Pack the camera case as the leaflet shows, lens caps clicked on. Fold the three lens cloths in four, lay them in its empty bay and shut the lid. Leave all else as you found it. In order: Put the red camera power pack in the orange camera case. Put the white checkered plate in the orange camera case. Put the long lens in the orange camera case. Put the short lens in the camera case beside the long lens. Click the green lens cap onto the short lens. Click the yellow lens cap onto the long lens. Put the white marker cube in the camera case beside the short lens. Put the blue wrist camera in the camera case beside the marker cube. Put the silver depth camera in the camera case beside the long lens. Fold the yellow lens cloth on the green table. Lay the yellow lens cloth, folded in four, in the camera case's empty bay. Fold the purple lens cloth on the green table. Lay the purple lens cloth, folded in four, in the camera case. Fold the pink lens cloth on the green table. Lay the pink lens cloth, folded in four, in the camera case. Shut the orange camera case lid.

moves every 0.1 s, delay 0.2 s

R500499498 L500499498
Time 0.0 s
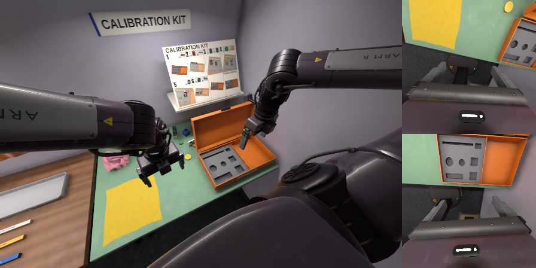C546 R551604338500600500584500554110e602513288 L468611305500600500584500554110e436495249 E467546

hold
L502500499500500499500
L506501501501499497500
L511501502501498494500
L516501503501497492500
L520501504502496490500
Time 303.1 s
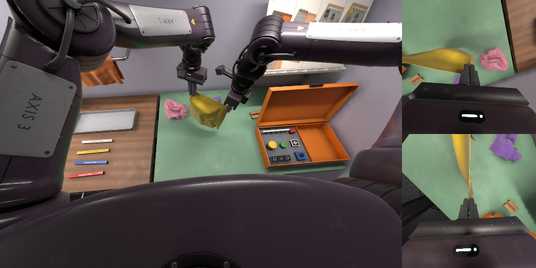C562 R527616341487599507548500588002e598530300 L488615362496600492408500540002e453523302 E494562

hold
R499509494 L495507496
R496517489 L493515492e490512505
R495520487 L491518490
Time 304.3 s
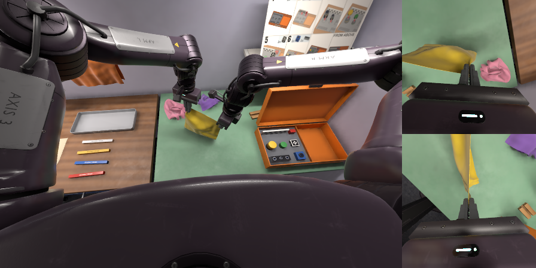C562 R521633329487599507548500588002e596537304 L482632351497600493409500541002e439528305 E494562

R491518480 L488517484
R491518480 L487517483
R491519480 L487518483
R491519480e489511507 L487518484
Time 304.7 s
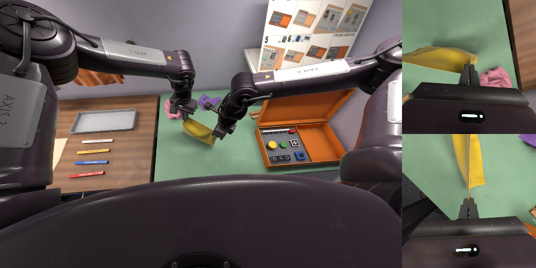C562 R517641322487599507548500588002e593541307 L478640343497600493409500541002e433531305 E494562

R491519480e488511507 L487518484
R491518481e487511508 L487517483
R492518480 L487518483e489515500
R491518480 L487518483e485517499
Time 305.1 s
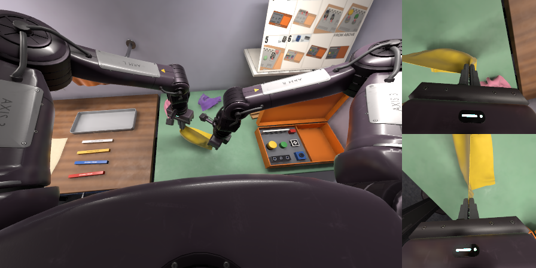C562 R513649315487599507548500588002e588546310 L474648336497600493409500540002e427534305 E494562

R491519480 L487518483e488516499
R492519480 L488517484e491512499
R492519480 L488517484e491511498
R492519480 L487518484e492511498
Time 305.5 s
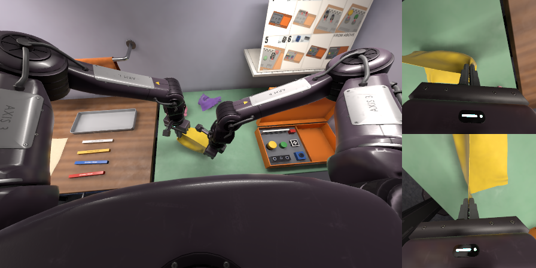C562 R509657308487599507548500588002e583551313 L470656329497600493409500540002e422541304 E494562

R492518480 L488518484e491512498
R492518480 L488517484e489514498
R492519480 L487518483e487521496
R492518480 L487518484e486521494
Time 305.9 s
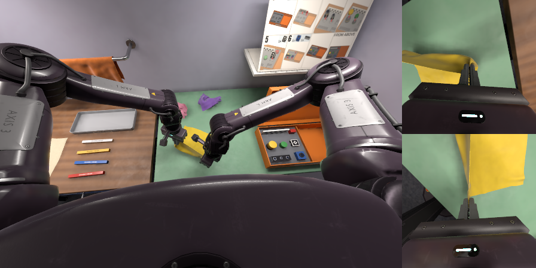C562 R505664300487599507548500588002e577557314 L466663322497600493409500540002e417544303 E494562

R492519480 L488519484e486522493
R492519480 L488518484e485524491
R493518481 L488516485e487523491
R496511487 L491510491e492513494
